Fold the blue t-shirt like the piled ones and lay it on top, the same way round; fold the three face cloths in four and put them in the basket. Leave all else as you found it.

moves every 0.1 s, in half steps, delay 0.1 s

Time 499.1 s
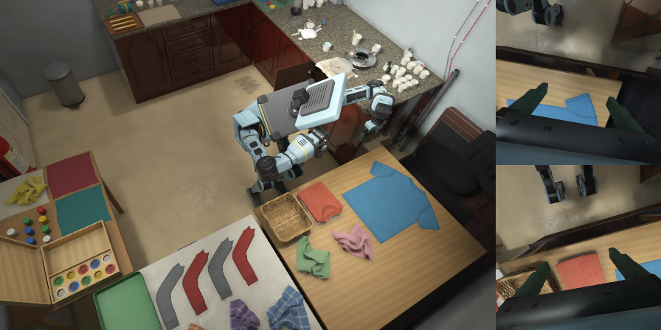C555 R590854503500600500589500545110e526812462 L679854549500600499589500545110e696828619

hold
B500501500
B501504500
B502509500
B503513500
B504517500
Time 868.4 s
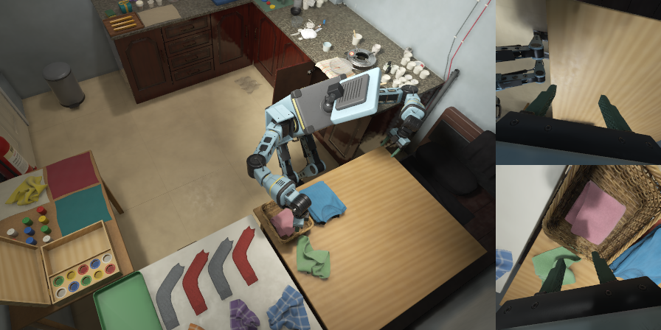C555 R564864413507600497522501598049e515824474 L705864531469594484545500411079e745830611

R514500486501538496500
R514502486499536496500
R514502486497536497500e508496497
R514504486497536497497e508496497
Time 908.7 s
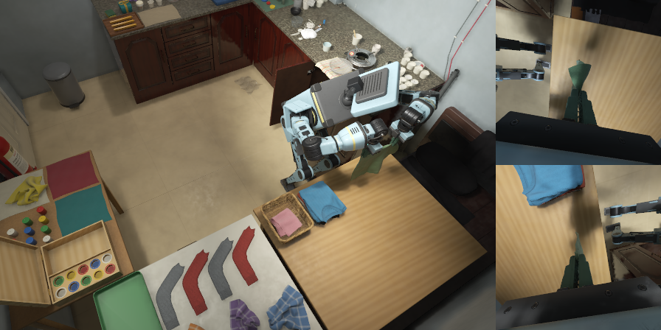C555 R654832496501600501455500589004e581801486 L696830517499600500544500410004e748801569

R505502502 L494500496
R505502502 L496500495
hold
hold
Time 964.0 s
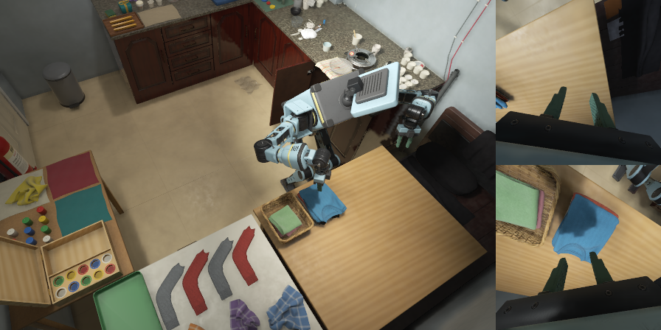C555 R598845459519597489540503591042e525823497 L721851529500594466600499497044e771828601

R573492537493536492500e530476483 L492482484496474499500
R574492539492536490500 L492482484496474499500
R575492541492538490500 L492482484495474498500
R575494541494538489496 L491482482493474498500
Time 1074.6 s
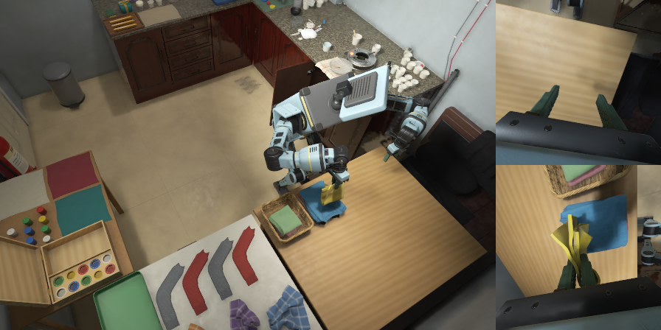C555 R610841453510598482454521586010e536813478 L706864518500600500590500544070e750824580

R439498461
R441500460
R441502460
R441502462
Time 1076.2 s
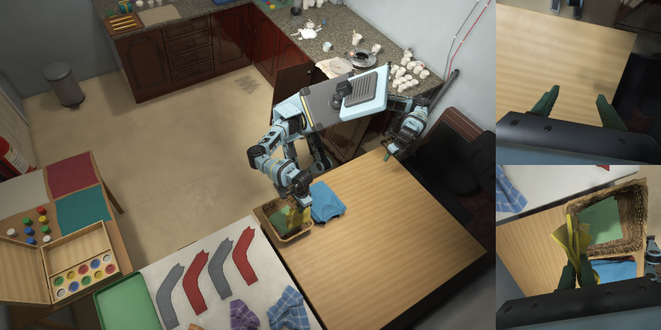C555 R564844422509598482454520586010e515822486 L706864518500600500590500544070e750824580

R480504486
R486502490e497494503
R494500496
R497498499
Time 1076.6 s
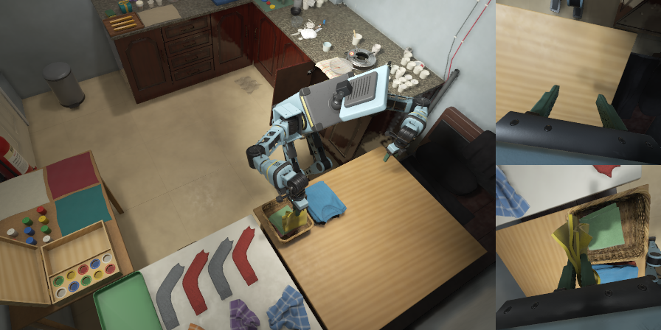C555 R560845419510598481454521586010e514822487 L706864518500600500590500544070e750824580

hold
hold
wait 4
R500516500
R500532500
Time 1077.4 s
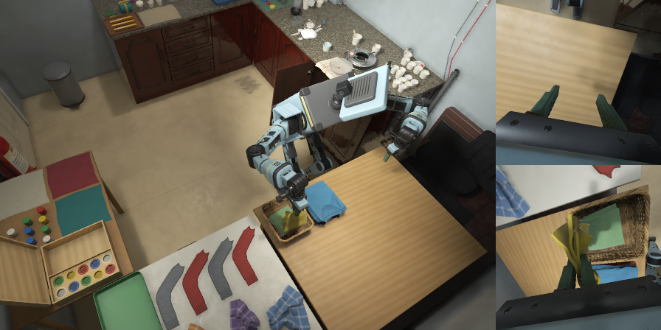C555 R560845419510598481454521586010e514821487 L706864518500600500590500544070e750824580

R498544501
R499548503
R499544503
R498536501
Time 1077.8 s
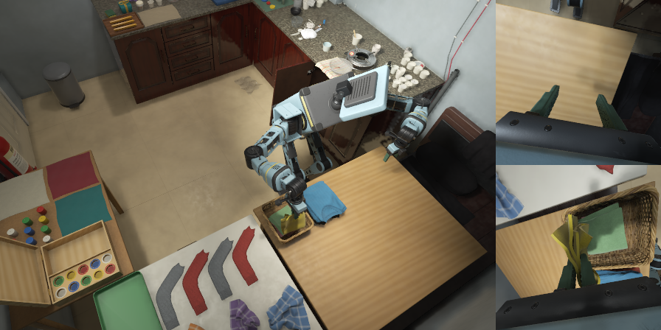C555 R560855420510598482454521586010e512825488 L706864518500600500590500544070e750824580

R500522500
hold
hold
hold
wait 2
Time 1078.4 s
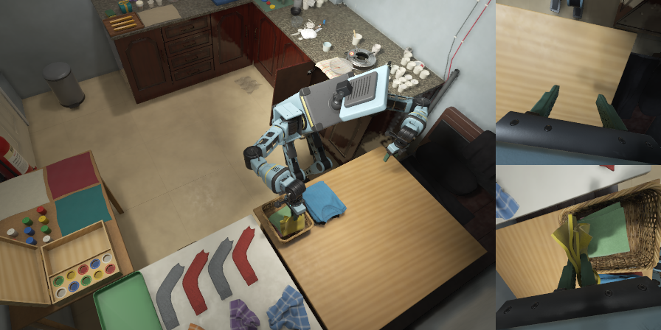C555 R560858420510598482454521586010e511827489 L706864518500600500590500544070e750824580

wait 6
R500500500499500498500
R498500501497498497500
R498502501494498496500
R497502503492500495500
R498504505490500495500
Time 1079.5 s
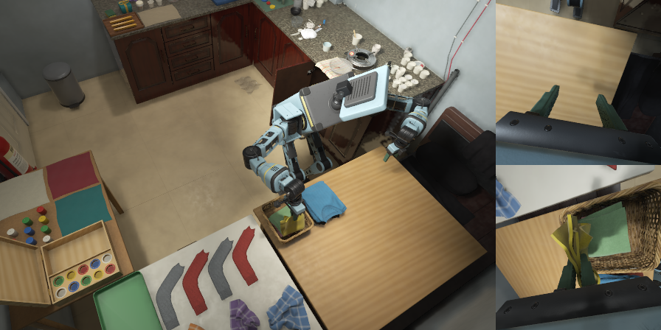C555 R560858420512597479453524585010e509827490 L706864518500600500590500544070e750824580

R496506508487498494500
R495508508489498493500
R493508511489498493500
R493514515492498495500
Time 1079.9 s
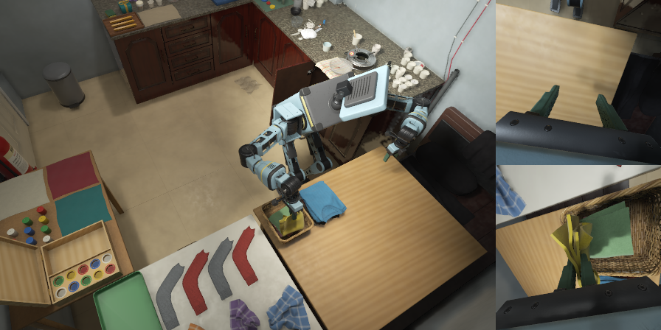C555 R559860421516595472454532583010e504829494 L706864518500600500590500544070e750824580

R490520521492498496500
R489524523494498496500
R487524524497498497500
R489522521
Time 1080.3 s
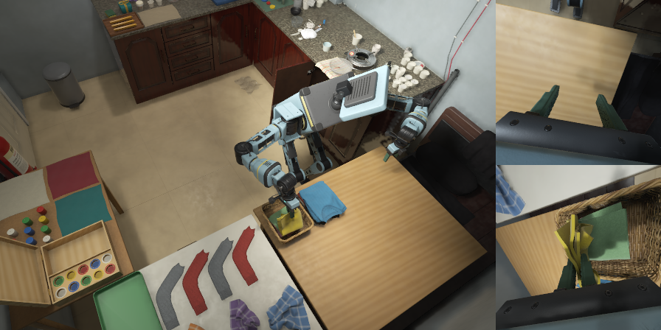C555 R557864426519593467454538580010e498832500 L706864518500600500590500544070e750824580

R491518516
R493516511501500502500
R495512508
R496506506
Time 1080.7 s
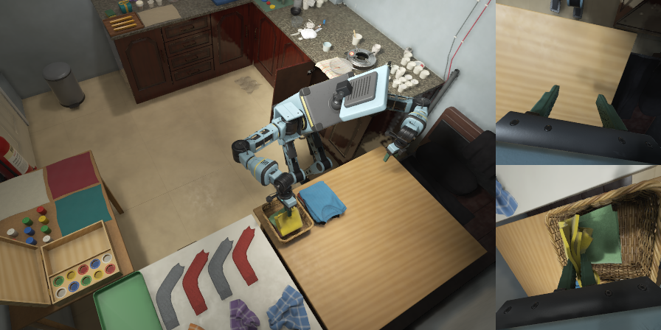C555 R555868429519593468453538580010e495833504 L706864518500600500590500544070e750824580

hold
hold
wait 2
R502492499
R502482499500500500500
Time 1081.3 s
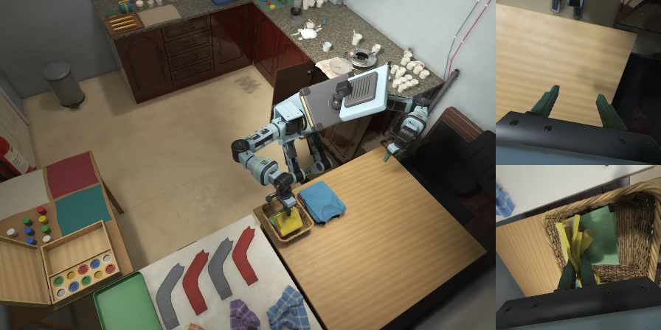C555 R554869430519593468453537580010e495834504 L706864518500600500590500544070e750824580

R503472497503500501500
R504466494503498503500
R505458492505498502500
R508452486505500502500
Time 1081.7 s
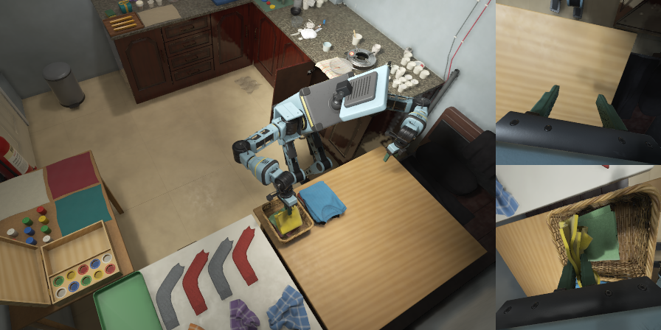C555 R555863429518594470452535581010e497832502 L706864518500600500590500544070e750824580

R510450481506502504500e533474469
R513450476506502504500
R516452469506502504500
R519462463506502504500
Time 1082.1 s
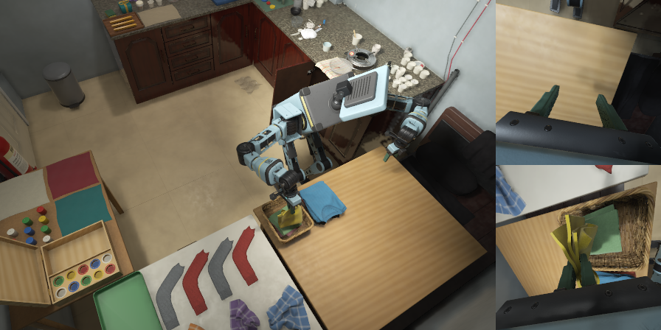C555 R557853425516595474452530583010e503828495 L706864518500600500590500544070e750824580

R521474458505500502500
R522488456503502503500
R525496452503502503500
R529500451
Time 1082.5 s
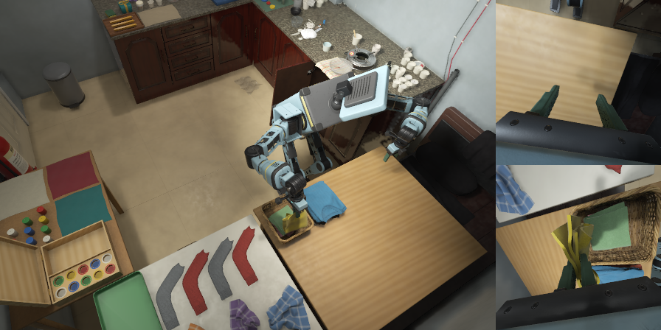C555 R562847417513597477453526584010e514823487 L706864518500600500590500544070e750824580

R529500451
R529500451500502500500
R527506452500504500500
R526516454e555490476
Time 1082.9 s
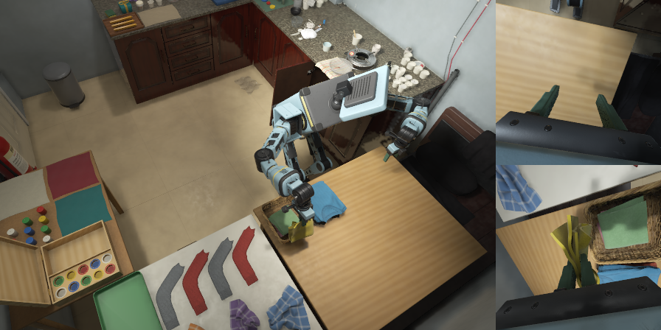C555 R568846406512597478453525585010e526821480 L706864518500600500590500544070e750824580

R520530461501502502500e543498484
R515538471500504500500e527508488
R508540486
R500536500497500499500
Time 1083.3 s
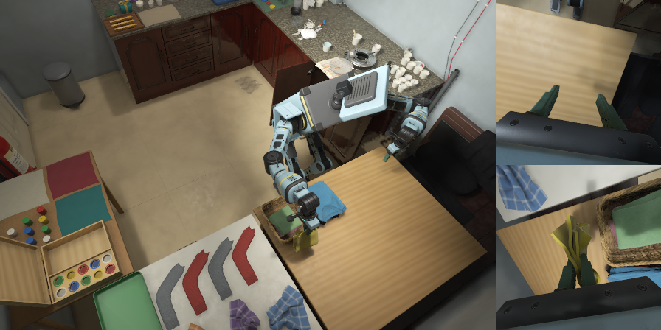C555 R572852398511597478455524586010e536821477 L707864518500600500590500544070e750824580

R496528506497500499500
R496520506
R499510504
hold
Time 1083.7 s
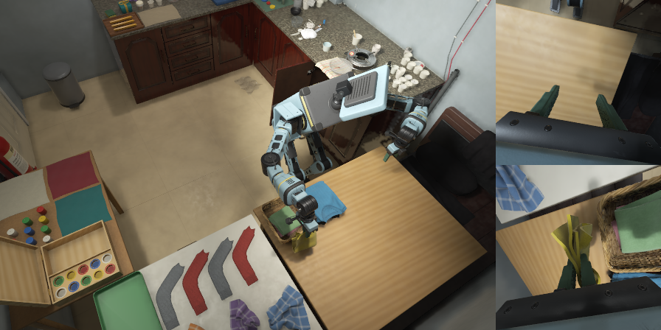C555 R572859398512597477455526586010e532824477 L706864518500600500590500544070e750824580

hold
hold
hold
hold
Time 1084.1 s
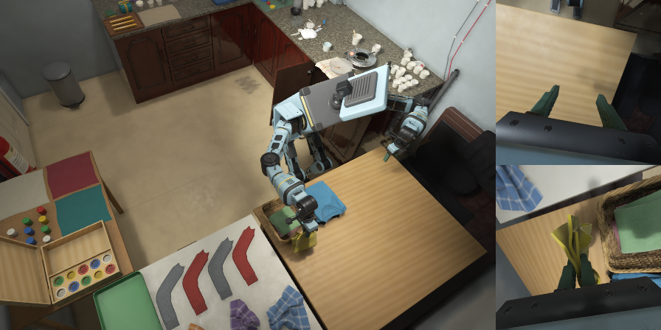C555 R572859398512597477455526586010e532825477 L706864518500600500590500544070e750824580

hold
hold
hold
R497504503
R495508508499500498500
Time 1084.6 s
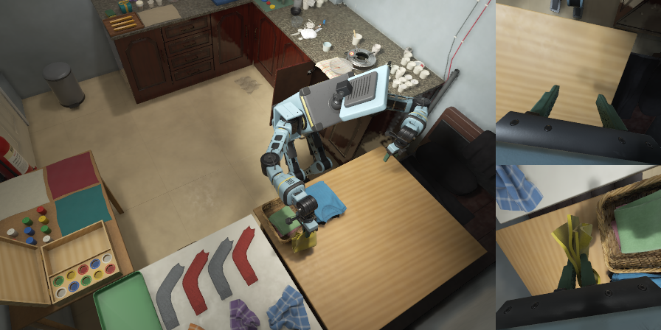C555 R572859398512597477455526586010e532825477 L706864518500600500590500544070e750824580

R490512514497500497500
R487514522495500498500
R486514524495500498500
R484512527494500496500
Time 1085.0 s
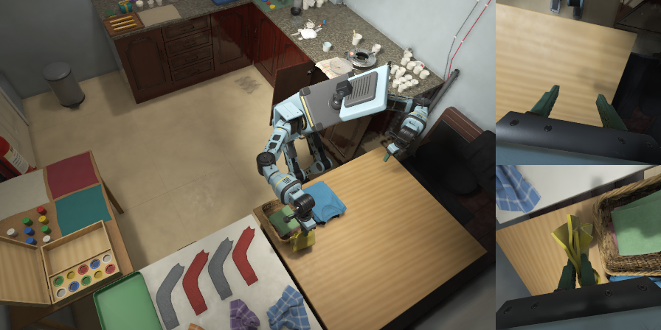C555 R570861401513596474455529585010e525827480 L706864518500600500590500544070e750824580

R484510527494498496500
R483508530495498498500
R483506530497500497500
R483504530497498497500
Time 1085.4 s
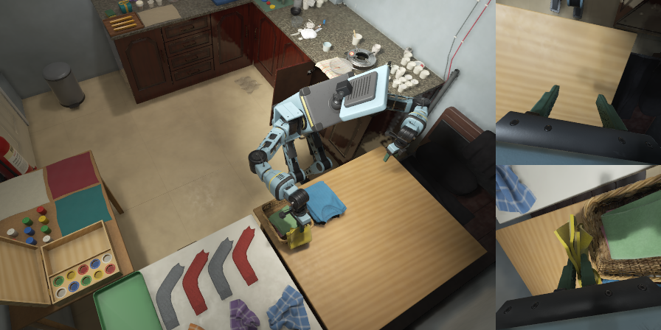C555 R567864407516594471455533583010e516829485 L706864518500600500590500544070e750824580

R483506530495498498500
R482506532495498498500
R482504532
R483504530499498498500
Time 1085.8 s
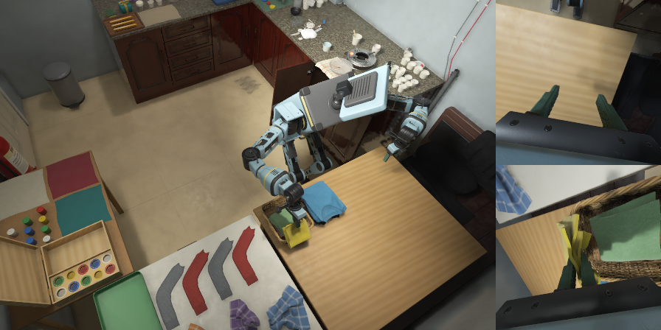C555 R563865414518593468455537581010e508831491 L706864518500600500590500544070e750824580

R484506527497498499500
R487504524
R490502519
R492502514499498498500
